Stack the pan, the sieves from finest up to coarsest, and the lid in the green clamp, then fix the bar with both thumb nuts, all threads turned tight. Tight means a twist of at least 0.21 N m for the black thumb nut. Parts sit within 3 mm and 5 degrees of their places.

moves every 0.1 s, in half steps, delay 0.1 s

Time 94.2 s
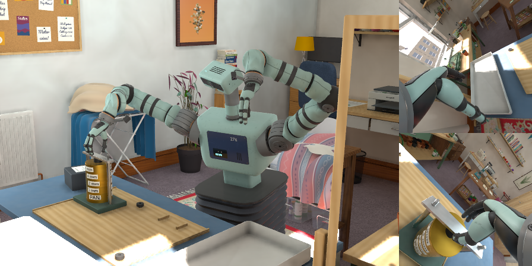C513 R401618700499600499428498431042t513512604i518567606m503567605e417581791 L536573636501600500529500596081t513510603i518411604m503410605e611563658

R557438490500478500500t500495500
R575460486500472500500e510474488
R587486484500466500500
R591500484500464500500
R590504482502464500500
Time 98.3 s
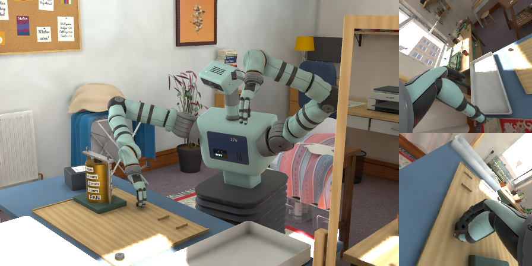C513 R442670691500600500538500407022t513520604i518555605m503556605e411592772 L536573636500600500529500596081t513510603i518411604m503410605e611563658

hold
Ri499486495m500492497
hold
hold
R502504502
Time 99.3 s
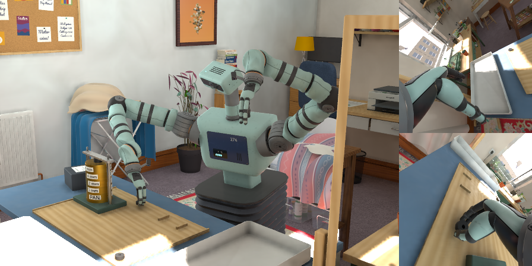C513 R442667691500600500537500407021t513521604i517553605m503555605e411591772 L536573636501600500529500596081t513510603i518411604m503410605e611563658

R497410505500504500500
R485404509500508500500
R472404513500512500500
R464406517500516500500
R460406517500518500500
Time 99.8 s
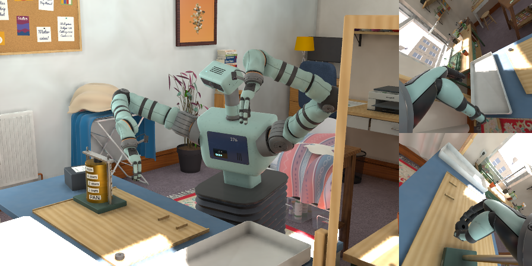C513 R437641693500600500531500405021t513521604i517553605m503555605e414586784 L536573636500600500529500596081t513510603i518411604m503410605e611563658

R459406518500518500500e515482528
R459408520502518500500
R449416523502520500500i500488496
R438426526500520500500
R425442532500520500500
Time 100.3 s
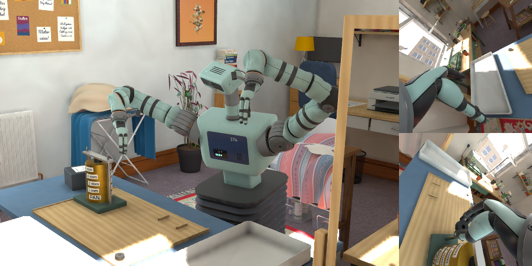C513 R424616699501600500514500401021t513521604i518553605m503555605e417583794 L536573636500600500529500596081t513510603i518411604m503410605e611563658

R413460538500522502500
R406480540500522502500
R404496540502520502500
R408506539502518502500
R415514538500516502500
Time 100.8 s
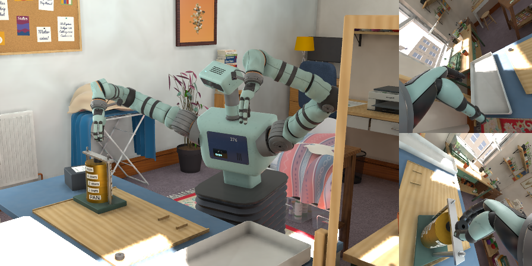C513 R400609709501600500495500400021t513521604i518553605m503555605e418586800 L536573636500600500529500596081t513510603i518411604m503410605e611563658

R440524527500512502500
R466530516
R487520506500504502500
R498508502
hold
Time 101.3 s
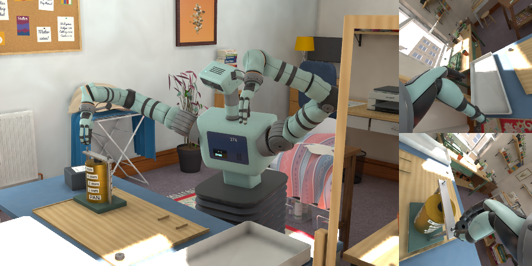C513 R388614714500600500488500401021t513521604i518553605m503555605e419588802 L536573636501600500529500596081t513510603i518411604m503410605e611563658

hold
R504506497
R503512495
R504510497
R504508499
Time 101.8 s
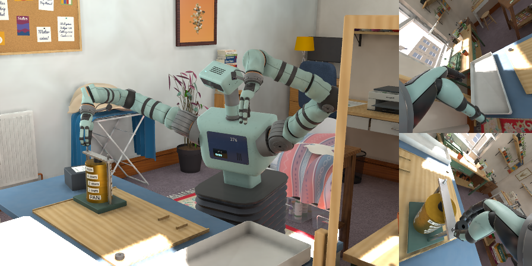C513 R388615713500600500488500401021t513521604i518553605m503555605e418588802 L536573636501600500529500596081t513510603i518411604m503410605e611563658

R504508501
R502508502
R502506502
R502506502
hold
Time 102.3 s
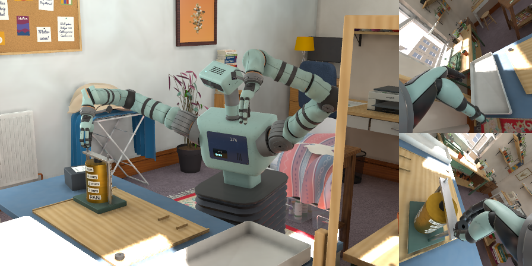C513 R388617713500600500488500401021t513521604i518553605m503555605e419589802 L536573636501600500529500596081t513510603i518411604m503410605e611563658

hold
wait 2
Rt502521493
R502500500
hold
hold
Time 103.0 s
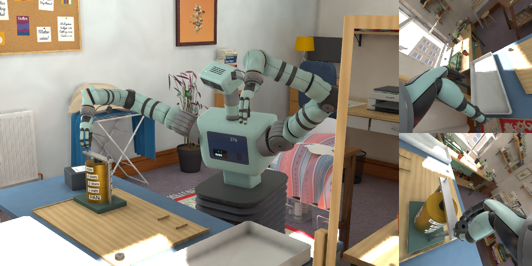C513 R388617713500600500488500401021t513521604i518553605m503555605e419589802 L536573636501600500529500596081t513510603i518411604m503410605e611563658

R502506502
R502512502
R502514502
R502514502
R502510502500512500500
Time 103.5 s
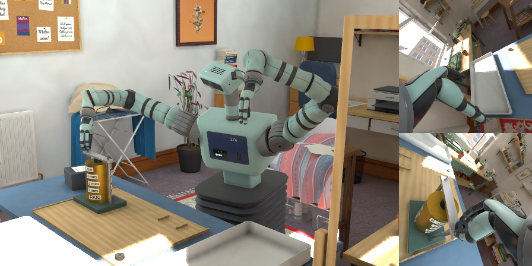C513 R388619713500600500488500401021t514521604i518553605m503555605e419589802 L536573636501600500529500596081t513510603i518411604m503410605e611563658

R502504500500528500500
R502502500500538500500
R502502500500544500500
R502502500500546500500
R502502500500546500500
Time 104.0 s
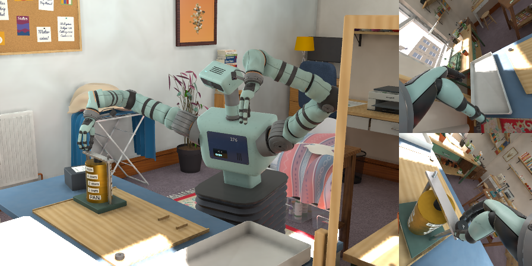C513 R388620713500600500458500409021t513521604i518553605m503555605e419590804 L536573636501600500529500596081t513510603i518411604m503410605e611563658

R502502500500548500500
R502502500500548500500
R502502502500548500500
R502502502500548500500
R502502500500546500500
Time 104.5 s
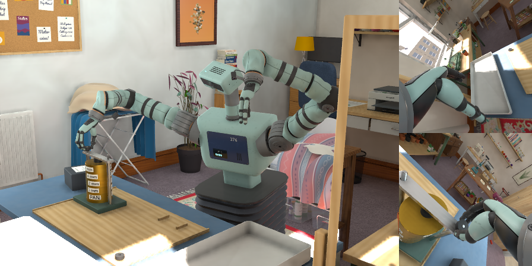C513 R388620713500600500422500437021t513521604i519554605m503556605e418588802 L536573636501600500529500596081t513510603i518411604m503410605e611563658

R502502502500546500500e496476468
R502500502500548500500
R502500502500548502500
R502502502502548500500
R502502502500544500500
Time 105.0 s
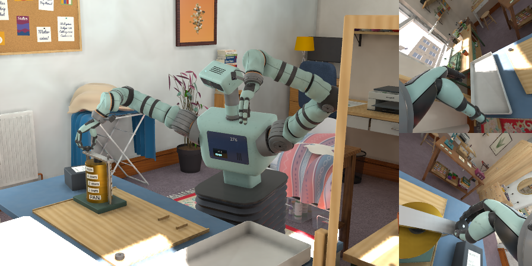C513 R388620713500600500403500477021t513521604i519554605m503556605e417584795 L536573636501600500529500596081t513510603i518411604m503410605e611563658

R502500502500528500500
hold
hold
Rt503515496i499491497m500494498
Rt501505499i499497499m500498499
Rt500499500i500501500m500501500
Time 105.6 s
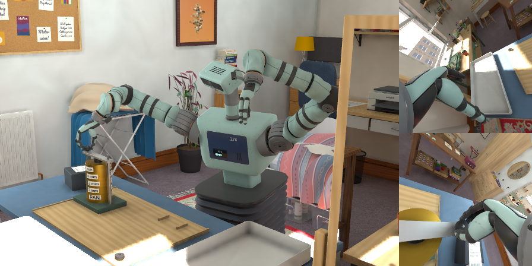C513 R387620713500600500400500494021t513521604i519554605m503556605e417582790 L536573636501600500529500596081t513510603i518411604m503410605e611563658

Rt499499500i500501500m500501500
Rt500498500i500501500m500502500
R503502504500498500500t500498500i500501500m500502500
R503504506500492500500t500495500i500507500m500506500
R503504506500484500500t500490500i500513499m500510500
R503502504500478500500t500486500i499519499m500514500
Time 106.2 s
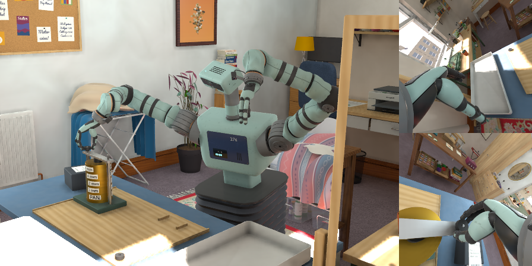C513 R388620713500600500400500491029t513518604i519558606m503560605e417582791 L536573636500600500529500596081t513510603i518411604m503410605e611563658

R502502502500466500500t500483500i499518499m500517500
R502502502500438500500i499512500m500513500
R502502502500410500500
R501500504498398500500
R501500504498396498500
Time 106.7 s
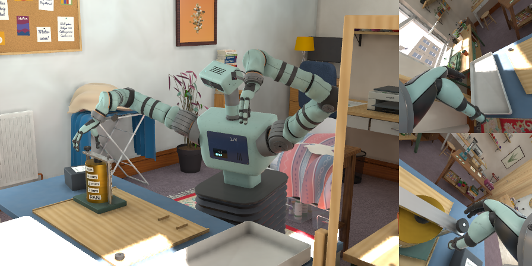C513 R388620713500600501416501445069t513499604i517581605m503580606e418587800 L536573636500600500529500596081t513510603i518411604m503410605e611563658

R500502502500394498500
R500502500498402500500
R502502498496440501500
R502504500498480498500
hold
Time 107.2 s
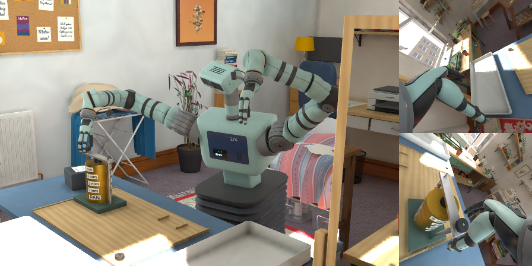C513 R388620713499600500487500401070t513498604i517581605m503580606e419589803 L536573636501600500529500596081t513510603i518411604m503410605e611563658

R505504503500500500500
hold
R502502500
R502500498
R500502488
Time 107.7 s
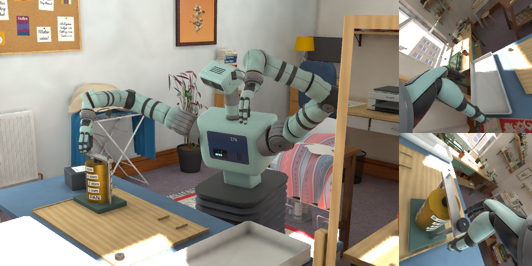C513 R388621714500600500488500401070t513498604i517581605m503580606e419589803 L536573636500600500529500596081t513510603i518411604m503410605e611563658

R500504476
R499502472
R502500475
R516500479
R526502477
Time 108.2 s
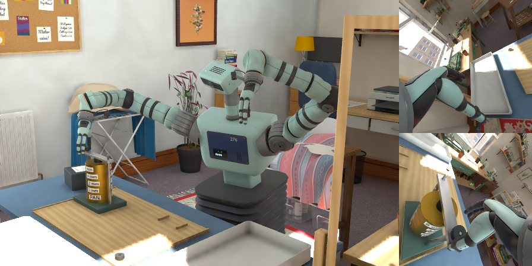C513 R387621708500600500488500401071t513497604i517581605m503580606e417587798 L536573636501600500529500596081t513510603i518411604m503410605e611563658

R521500468t501504501e497482470
R505500460t501506501
R486500466
R470502479t497508501
R464502503t494506501
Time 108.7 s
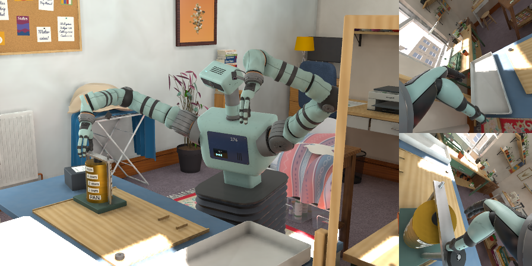C513 R389621700500600500488500401072t518496604i517581605m503580606e416584791 L537573636500600500529500596081t513510603i518411604m503410605e611563658

R468502524t494502500
R484502537t497498500
R502502542t497494499
R521502535t500491499
R535500522t503490499
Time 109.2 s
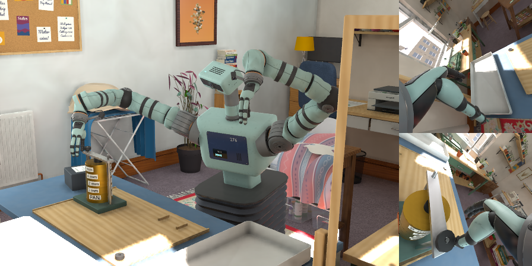C513 R383621704500600500488500401062t509506605i517581605m503580606e416586793 L536573636501600500529500596081t513510603i518411604m503410605e611563658

R541500501t507491499
R539500481t509495500
R524500467t509499501
R505500460t507503501
R486502468t503506501
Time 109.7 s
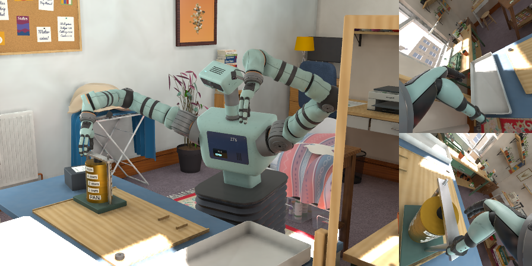C513 R390621704500600500488500401078t514491603i517581605m503580606e417586795 L536573636500600500529500596081t513510603i518411604m503410605e611563658

R470502481t500508502
R466502502t496508502
R467502522t492505501
R481504538t490501500
R498504545t490495499
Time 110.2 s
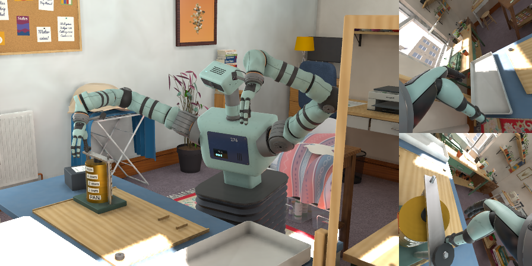C513 R384621700500600500488500401064t521504606i517581605m503580606e415585790 L537573635500600500529500596081t513510603i518411604m503410605e611563658

R519504539t492489498
R536502528t498484498
R542500507t504485498
R540500483t508490499
R526500465t510495500
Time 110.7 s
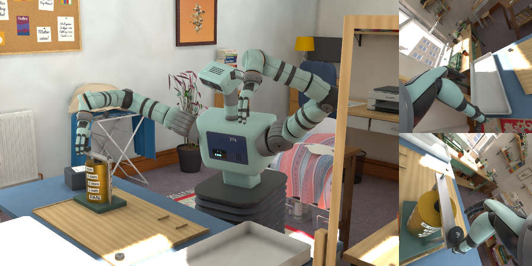C513 R387621707500600500488500401072t504496603i517581605m503580606e417587797 L536573637501600500529500596081t513510603i518411604m503410605e611563658

R507500460t509501501e495478460
R486502466t505505501
R470502481t501507502
R466502502t496507501
R465502523t493506501
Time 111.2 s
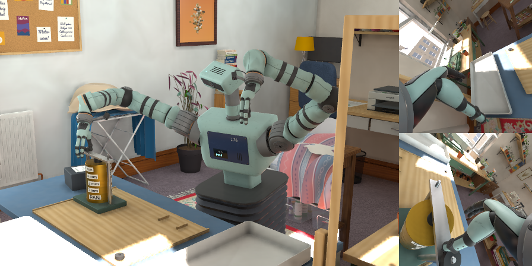C513 R387621699500600500488500401075t523493603i517581605m503580606e416584790 L537573635500600500529500596081t513510603i518411604m503410605e611563658

R479504538t491501500
R496506545t490495500
R518506541t488487499
R531506535t492479498
R528506533t499475498
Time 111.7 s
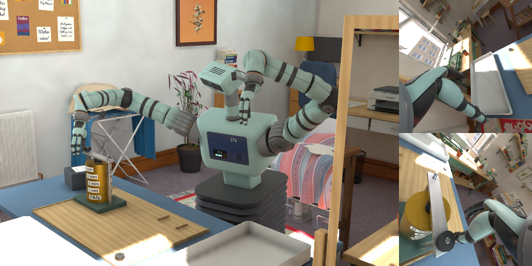C513 R384621704500600500488500401052t509516605i517581605m503580606e416586795 L536573635501600500529500596081t513510603i518411604m503410605e611563658

R520502533t505478498
R513498528t508491499
R506500523t506503501
R501502514t505507502
hold
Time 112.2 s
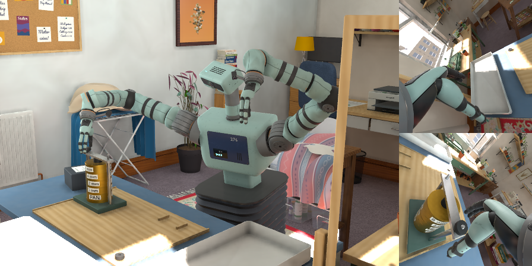C513 R388621713500600500488500401077t510491603i517581605m503580606e419589802 L537573636500600500529500596081t513510603i518411604m503410605e611563658

Rt501504501
hold
R504502499
R502502487
R500504476
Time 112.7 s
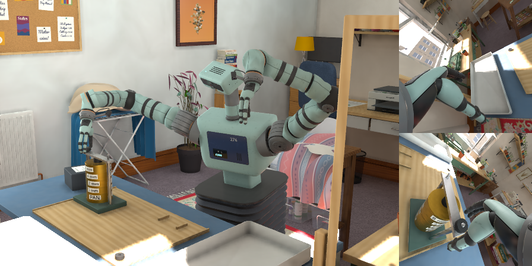C513 R388621713500600500488500401070t512498605i517581605m503580606e419589803 L536573636500600500529500596081t513510603i518411604m503410605e611563658

R499504474
R502502477
R513500481
R523500484500500500500
R524500477
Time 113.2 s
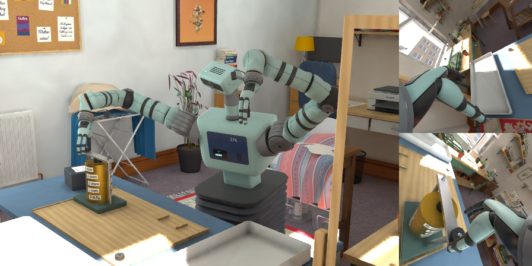C513 R388621707500600500488500401073t511495604i517581605m503580606e417587798 L536573636501600500529500596081t513510603i518411604m503410605e611563658

R515500471t502505501
R502500469
R491500471t500507501
R480500479t498507501
R474502491t497506500
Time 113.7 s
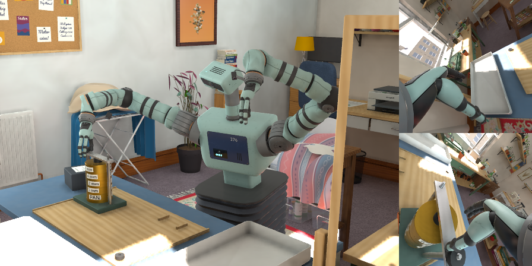C513 R390621700501600501488501401072t516496604i517581605m503580606e416585792 L536573636500600500529500596081t513510603i518411604m503410605e611563658

R472502505t495503500
R475502517t498498500
R484500525t499496500
R493500530t500494499
R504502532t500492499
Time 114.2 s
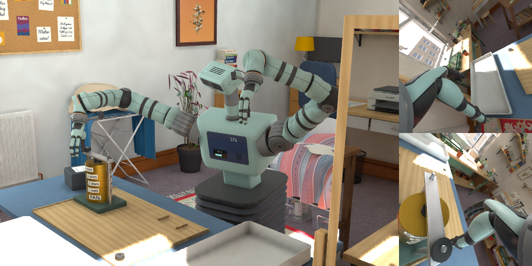C513 R383621701501600500488500401064t512504605i517581605m503580606e415585790 L536573636501600500529500596081t513510603i518411604m503410605e611563658

R516502530t502491499
R527500524t503491499
R531500517t505493499
R523500516t506496499
R512500522t502501500
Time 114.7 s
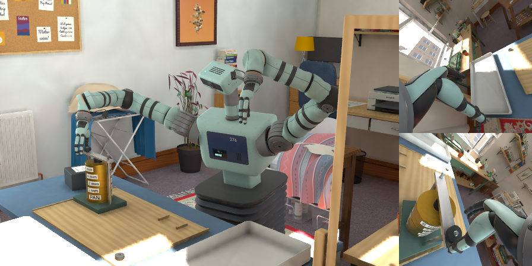C513 R386621708500600500488500401073t511495604i517581605m503580606e417587797 L536573636501600500529500596081t513510603i518411604m503410605e611563658

R507500527t500503501
R505500528t499504501
R503502518
R503502506
hold
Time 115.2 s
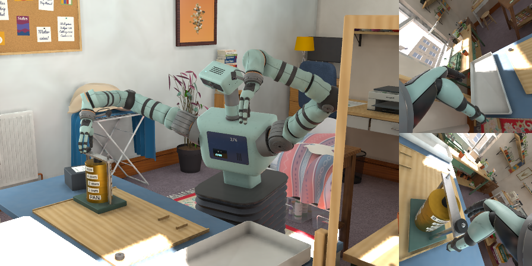C513 R388621714500600500488500401071t513497605i517581605m503580606e419589803 L536573636501600500529500596081t513510603i518411604m503410605e611563658

hold
Rt500505500i500494500m500495500
Rt500510500i500488500m500489500
Rt499511500i500488500m500489500
Rt499511500i500488500m500488500
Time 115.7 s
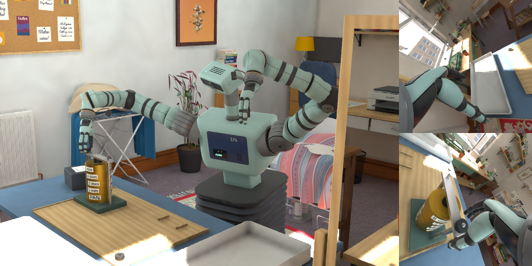C513 R388621714500600500488500401061t513502605i517575605m503576606e419589803 L536573636501600500529500596081t513510603i518411604m503410605e611563658

Rt500510500i500488500m500488500
Rt500510500i500488500m500487500
Rt500510500i500488500m500487500
Rt500510500i500495500m500494500
Rt500504499m500499499
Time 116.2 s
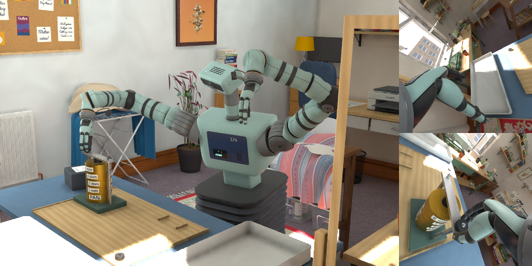C513 R388621714500600500488500401028t513517605i517558606m503557606e419589803 L536573636501600500529500596081t513510603i518411604m503410605e611563658

Rt501509497i500492497m500497497
Rt502521492i500484494m501492496
Rt503529488i499478491m501489495
Rm501490496
Rt503529488i499477491m500488496
hold
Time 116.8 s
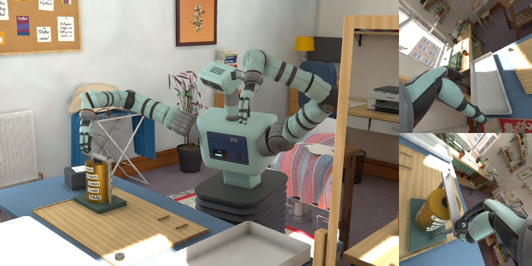C513 R388621713500600500488500401021t512522604i516556605m504555604e419589803 L536573636501600500529500596081t513510603i518411604m503410605e611563658

R502500502500506500500
R502500502500520500500
R503500504500540500500
R503500504500568502500
R502500502500588502500
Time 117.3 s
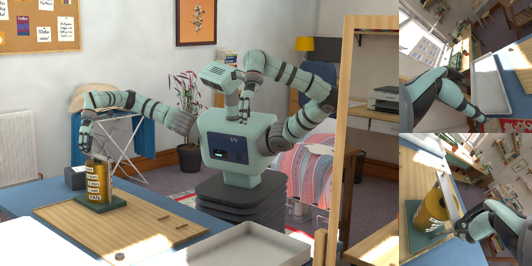C513 R388621713501600500472501404020t513522604i515556605m502554605e419590804 L536573636501600500529500596081t513510603i518411604m503410605e611563658

R503500504500594500500
R503500504500594500500
R502500502500594500500e488470447
R504500501500596502500
R504500501500596502500
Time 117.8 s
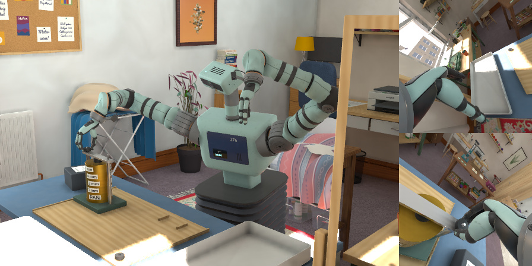C513 R388621713501600500409501459020t513522604i515556605m502554605e417587798 L536573636501600500529500596081t513510603i518411604m503410605e611563658

R504500501502594502500t501529488i502476490e497454417
R504500501502594500500
R504498501502576502500
R504498501502540502500i498478491m501490496
Rt504528489i497479492
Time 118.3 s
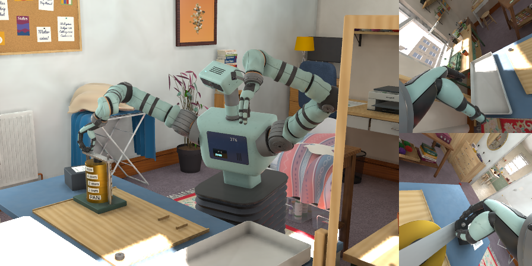C513 R388621714500600500409500541020t511522604i520555605m503554605e417577779 L536573636501600500529500596081t513510603i518411604m503410605e611563658

Rt505526490i497480492
Ri497481492m501490496
R504500501500496500500t503515496i498489497m501494498
R504500501500486500500t500502500i499499500m500499500
R504500501500476500500t500499500i500501500m499501500
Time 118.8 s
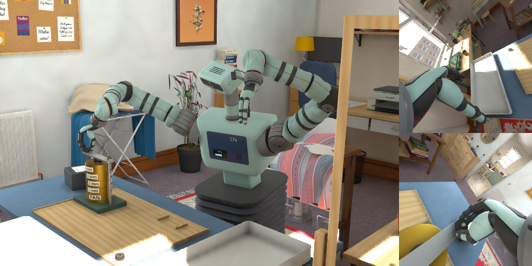C513 R388621714500600500410500544020t510522604i520555605m503554605e417576778 L536573636501600500529500596081t513510603i518411604m503410605e611563658

R504500501500468500500t499499500i500501500m499501500
R504500501500452498500t499499499i500501499m500502499
R502502500500426498500t499498499i500501499m500503499
R502502500500408500500t501495500i499505499m501508499
R502500502498402500500t502496501i499505500m501508500
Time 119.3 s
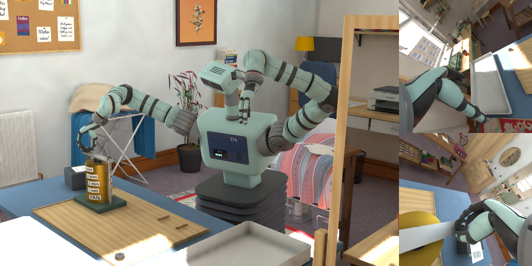C513 R388621714501600500400501504026t510520604i520559605m503557605e416582788 L536573636500600500529500596081t513510603i518411604m503410605e611563658

R503500504498402500500i498504500m501505500
R500502502498400500500i498501500m500501500
R500502502500400498500t501500500m500499500
R500502502500400498500
R502500500496420499500
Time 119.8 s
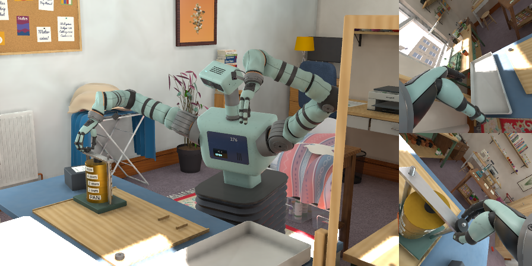C513 R388621714500600502439501421035t512516604i518563605m503564605e419589803 L536573636500600500529500596081t513510603i518411604m503410605e611563658

R502500500496460501500
hold
hold
Rt501502500i500498500m500498500
Rt501507500i500493500m500493500
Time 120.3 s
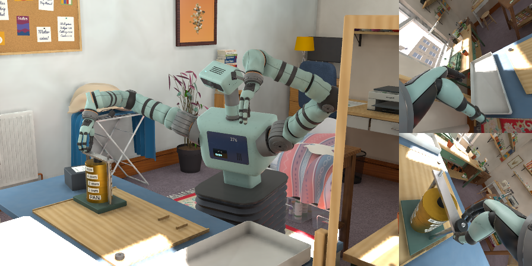C513 R388621714499600500471500404035t512516604i518563605m503563605e419590804 L536573636500600500529500596081t513510603i518411604m503410605e611563658

Rt500506500
Rt501508499m500498500
Rt502518495i500490497m500497498
Rt503529489i499483494m500493497
Rt503530487i499481493m500492497
R502500500500512500500t504531487i499480493m500491498
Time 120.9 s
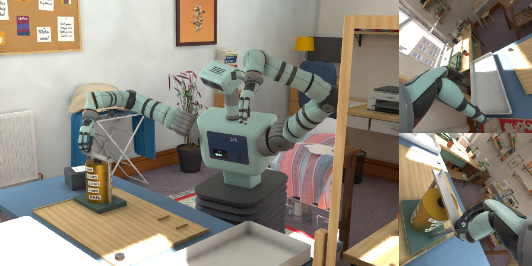C513 R388621714500600500471500404021t512523604i518557605m503556604e419590804 L536573636501600500529500596081t513510603i518411604m503410605e611563658

R502500500500528500500i499479492
R502500500500550500500m501491497
R502502500502570500500
R502502500500578500500
R502500500500576500500
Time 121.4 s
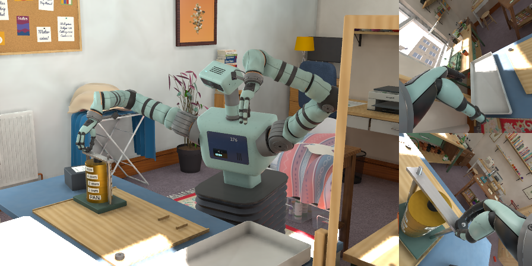C513 R388621714500600501433501426021t512523604i517556605m504555604e419589804 L536573636501600500529500596081t513510603i518411604m503410605e611563658

R502500500500550500500
hold
hold
R502500502500500502500
hold
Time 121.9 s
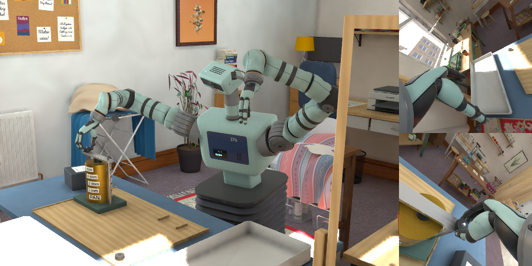C513 R388621714500600500414500448021t512523604i517556605m504555604e418588800 L536573636501600500529500596081t513510603i518411604m503410605e611563658

Rt506531486
R502500502500498500500t505526490i500484494m500493497
R502500502500492500500t502510497i500494498m500497499
R502500500500482500500t499500500i499500500m500501500
R502500500500472500500t499499500i499501500
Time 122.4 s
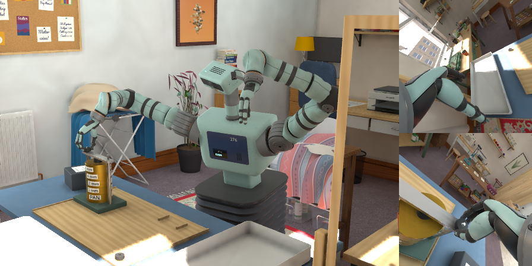C513 R388621714500600500417500444022t513522604i518557605m503556604e418588800 L536573636501600500529500596081t513510603i518411604m503410605e611563658

R502500502500466500500t499499500i500502500m500502500
R502502502500462500500t499498500i500502500m500503500
R502502502500458500500t499494500i500505500m500506500
R502500502500458500500t500495500m500506500
R502502502500460500500
